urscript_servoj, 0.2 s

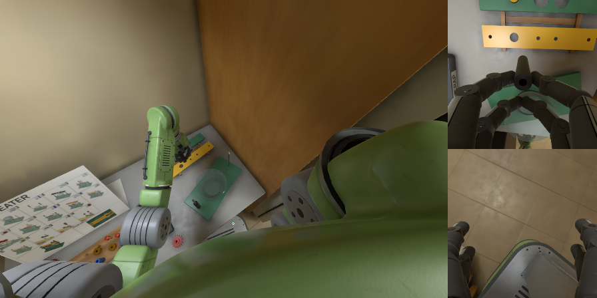R joints 0 -13 -13 19 134 26 82, -171 -260 566, -40 -25 -88, -64 76 8, 126, tips 18 -74 147, 18 74 147, -18 74 147, -18 -74 147. L joints -22 -21 85 49 120 148 -106, 453 47 1053, 1 0 -100, 37 -93 0, 13, tips 19 15 146, 18 -14 146, -18 -5 146, -18 5 146. Torso joints 831. Base. Head -20 60. Camera 93 -23 1661, 47 -17 -87, -34 -94 0
servoj([0.0005, -0.2285, -0.2252, 0.3387, 2.3303, 0.4620, 1.4396]) # right
rq_move(0) # right
set_thumb([0.018, -0.074, 0.147]) # right
set_index([0.018, 0.074, 0.147]) # right
set_middle([-0.018, 0.074, 0.147]) # right
set_ring([-0.018, -0.074, 0.147]) # right
servoj([-0.3860, -0.3712, 1.4861, 0.8571, 2.0880, 2.5820, -1.8530]) # left
rq_move(228) # left
set_thumb([0.019, 0.015, 0.146]) # left
set_index([0.018, -0.014, 0.146]) # left
set_middle([-0.018, -0.005, 0.146]) # left
set_ring([-0.018, 0.005, 0.146]) # left
set_torso([0.831])
set_base([0.000, 0.000, 0.0000])
set_head([-0.3483, 1.0482])

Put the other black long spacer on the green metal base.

servoj([-0.0003, -0.2284, -0.2250, 0.3382, 2.3313, 0.4614, 1.4396]) # right
servoj([-0.5057, -0.3336, 1.5263, 0.8162, 2.0198, 2.6730, -1.7539]) # left
rq_move(255) # left
set_thumb([0.019, 0.005, 0.142]) # left
set_index([0.018, 0.001, 0.140]) # left
set_middle([-0.018, 0.011, 0.138]) # left
set_ring([-0.018, -0.011, 0.138]) # left
